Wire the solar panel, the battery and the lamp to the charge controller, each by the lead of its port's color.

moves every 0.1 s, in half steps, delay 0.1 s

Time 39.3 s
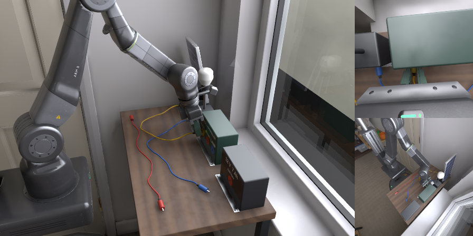C531 R523660484523597505523500403013e451534462

R507500502
R501500502
R497498500
R494498499
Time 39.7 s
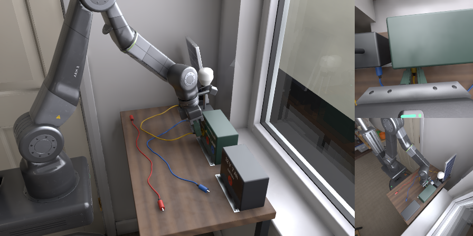C531 R523660484524597505523500403013e451533462

R493498498
hold
hold
R497498500500500500500
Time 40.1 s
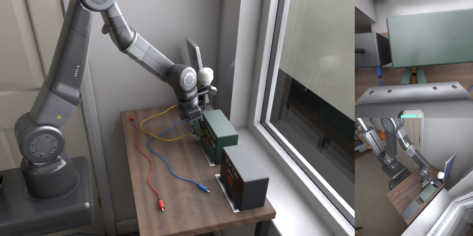C531 R523660484525597506523500403013e450533462

hold
hold
hold
R499498498
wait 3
R497498500500500500517
hold
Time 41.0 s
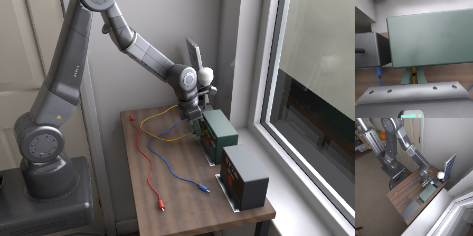C531 R523660484525597506523500403013e450533462

hold
hold
hold
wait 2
R496492498
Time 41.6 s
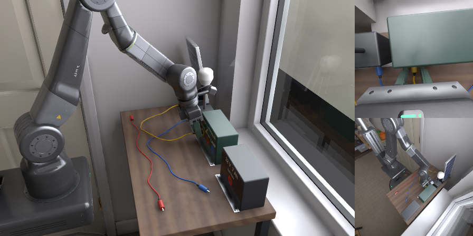C531 R523660484525597506523500403030e450533462

R490484497
R481472495
R470466485500504500500
R458474457500516500500
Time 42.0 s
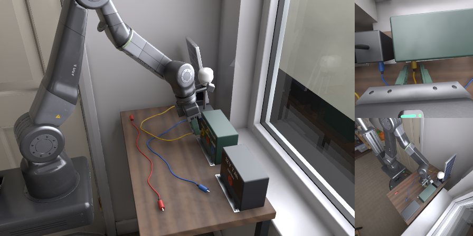C531 R520656483525597506523500403030e447531460

R457484424500530500500
R480492388500548500500
R505498365500562500500
R521500356500568500500
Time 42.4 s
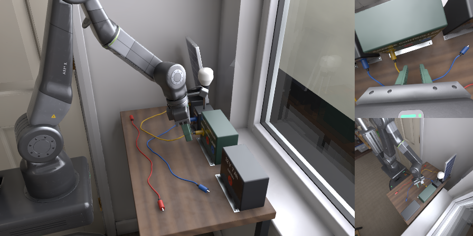C531 R514653464525597499496500400030e441527453

R527500354499570498500
R526506356499570498500
R525512368499566498500
R519518398499550498500
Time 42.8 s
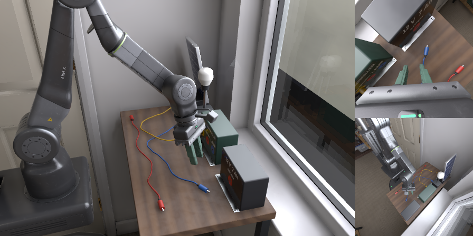C531 R521654431521597486443501418030e448528442

R512520434497532500500
R506514469
R501508492500504500500
hold
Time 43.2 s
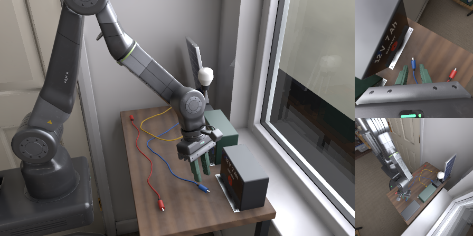C531 R523657422519597482432500427030e453530439

hold
R500500500
R500504500
R500508500
R498522501
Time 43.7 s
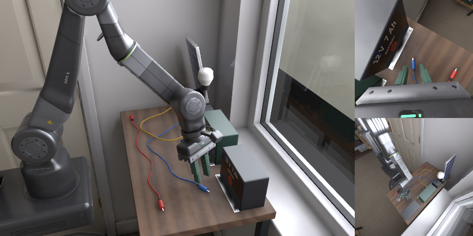C531 R523658422519597483432500427030e454531439

R498536501
R498542501
R498540501
R497528500
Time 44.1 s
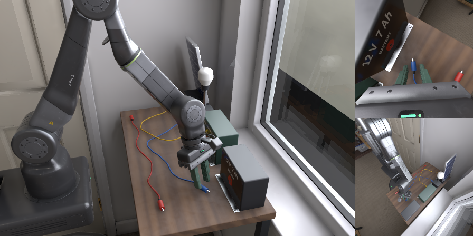C531 R523665422519597483432500427030e459534440

R499514498
R499504498
hold
R498500501499500498470
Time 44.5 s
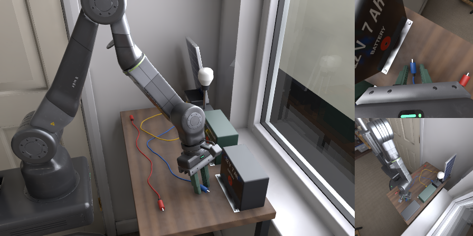C531 R523669422519597483432500427030e463536440

hold
hold
hold
hold
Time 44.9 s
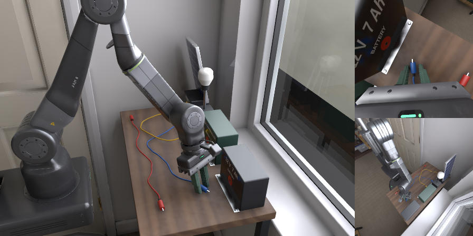C531 R523669422519596482432500427014e462536440

hold
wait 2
R500492500
R498478501
R497452505500496500500
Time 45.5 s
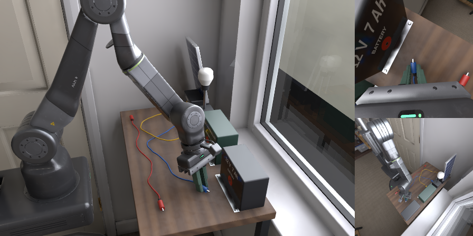C531 R523668422519596482432500427013e462535440

R494434515500488500500
R493438536500468500500
R489456557500450500500
R485476571500438500500
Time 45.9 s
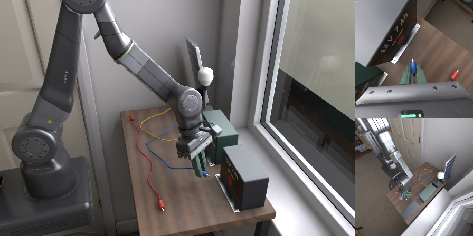C531 R522656428522596486445500417013e452530440

R484492576500432500500
R485500578500430500500
R485504578501432502500
R495508571501440502500
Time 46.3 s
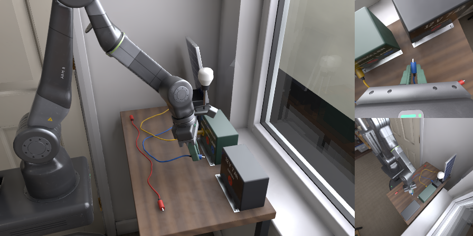C531 R519655444527596497492500400013e445527444

R506514562500450500500
R517518540500468500500
R521518519500486500500
R516514508
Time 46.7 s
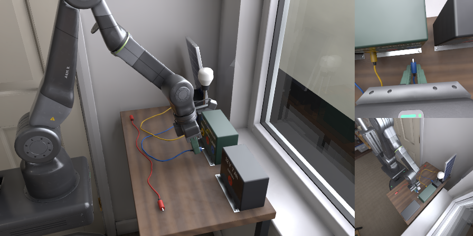C531 R521658455526597505522500403013e447529448

R508506504502498499500
R503500500
R499500498
hold
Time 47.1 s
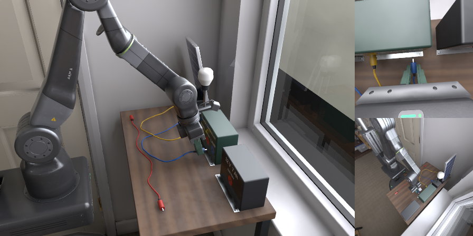C531 R523659456526596507524500403013e450530449

hold
R502498499498500501500
R508498497500500503500
R512500498500500503500
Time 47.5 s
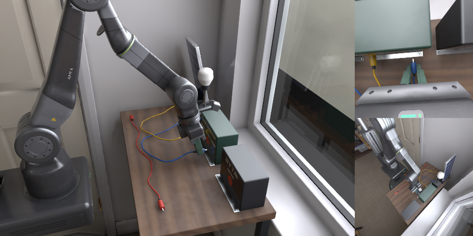C531 R523660456525597506524500403013e451530449

R513500500
R513498500
R514496502
R515498503
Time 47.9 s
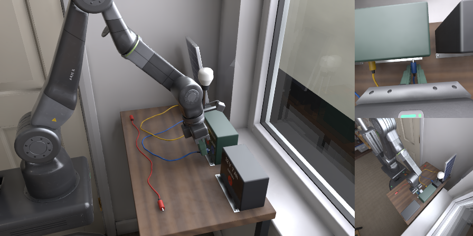C531 R526660456524597506524500403013e453531449

R514500504
R515498503
R518498504
R521498504
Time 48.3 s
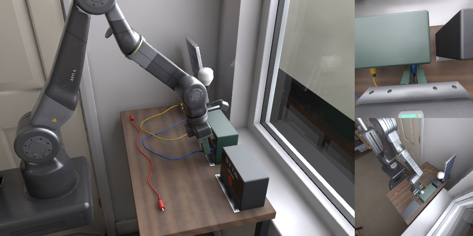C531 R528660457523597506524500403013e455532450

R522500505
R521500504
hold
R508500501
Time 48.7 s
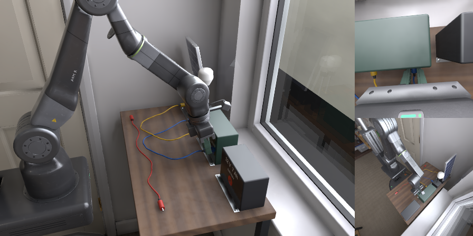C531 R529660457522597506524500403013e456533450

R503500500
R497498500
R496498498
R493498498
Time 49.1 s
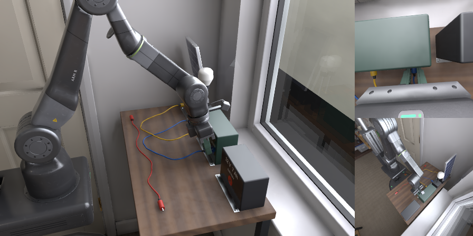C531 R529660457524597506524500403013e455532450

hold
hold
R497498500500500500500
hold
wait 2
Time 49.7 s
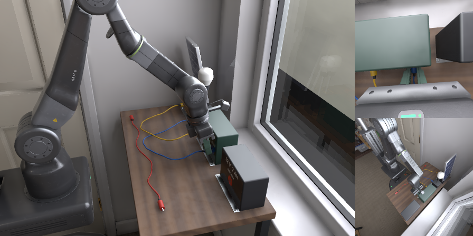C531 R529660457525597506524500403013e455532450

R497498500
hold
hold
hold
R497498500500500500517
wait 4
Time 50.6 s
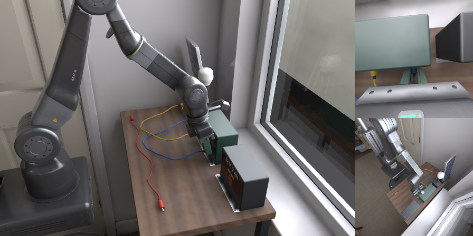C531 R529660457525597506524500403030e455532450

hold
hold
R496494498
R492486496
R482474494498502501500
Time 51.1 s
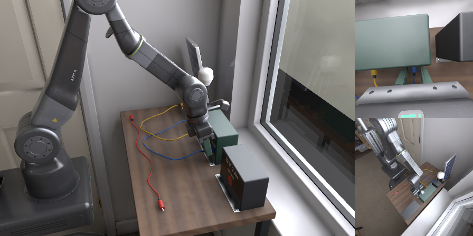C531 R529659457524597506524500403030e454532450

R468468489498504501500
R444474475500514500500
R427484456502530499500
R430492438500548500500
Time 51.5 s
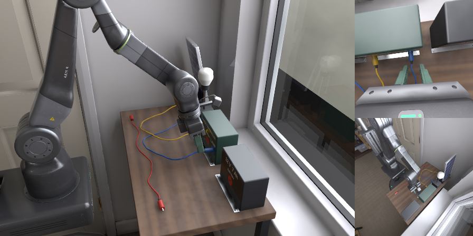C531 R520654452524597504516500401030e447528447

R443498428500562500500
R453500422500568500500
R458500421500572500500
R459500423499572498500
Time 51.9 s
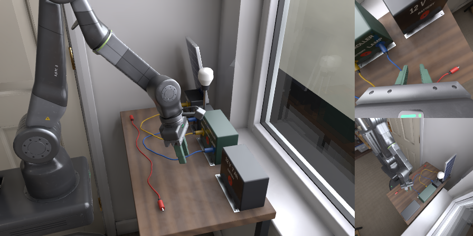C531 R509653437524597493471500404030e438524442

R457500424499572498500
R457498424500572500500
R457500424498572501500
R457506427497570500500
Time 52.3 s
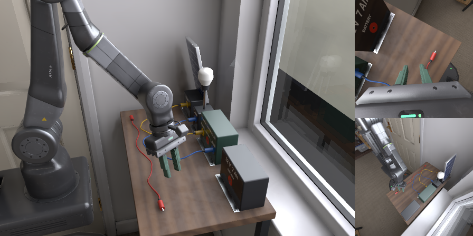C531 R500653420517597482426500433030e435523438

R461512434497564500500
R471518451499548498500
R481520469500530500500
R489516486500514500500
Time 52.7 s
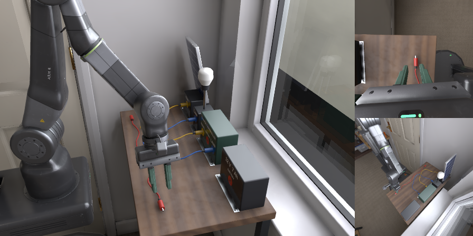C531 R493656407509597476405500468030e437524434

R496508495
R500502500
hold
hold
hold
